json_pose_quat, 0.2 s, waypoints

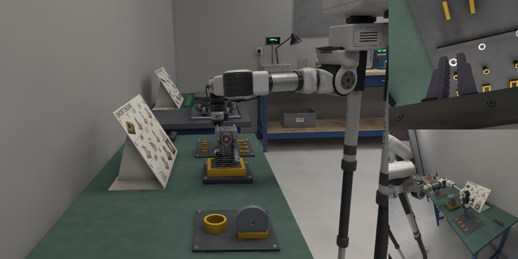R 641 -233 890, 1 0 -100, -1 -100 0, 11. Base. Camera 666 1247 1290, 5 -97 -23, -100 -4 -4
{"arm": {"position": [0.641, -0.233, 0.890], "rotation": [0.002, 1.000, -0.005, 0.006], "gripper": 0.011}, "base": [0.000, 0.000, 0.000]}

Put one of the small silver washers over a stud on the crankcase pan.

{"arm": {"position": [0.643, -0.188, 0.924], "rotation": [0.002, 1.000, -0.004, 0.005], "gripper": 0.010}}
